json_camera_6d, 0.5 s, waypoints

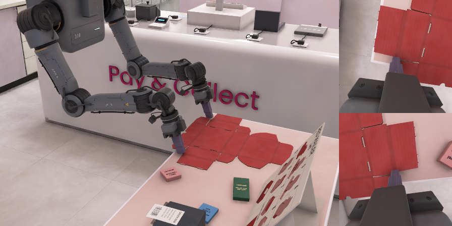R 42 138 1530, 30 91 28, -41 39 -83, 0. L 177 10 1805, 31 91 28, -41 39 -83, 0. Base. Camera 795, 1 -90 -43
{"right": {"position": [0.042, 0.138, 1.530], "rotation": [0.863, -0.138, -0.486, -0.405, 0.387, -0.828], "gripper": 0.000}, "left": {"position": [0.177, 0.010, 1.805], "rotation": [0.860, -0.142, -0.490, -0.407, 0.389, -0.827], "gripper": 0.000}, "base": [0.000, 0.000, 0.000]}

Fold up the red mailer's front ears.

{"right": {"position": [0.057, 0.095, 1.543], "rotation": [0.863, -0.142, -0.485, -0.403, 0.385, -0.830], "gripper": 0.000}, "left": {"position": [0.165, -0.008, 1.762], "rotation": [0.859, -0.144, -0.491, -0.407, 0.388, -0.827], "gripper": 0.000}, "base": [0.000, 0.000, 0.000]}
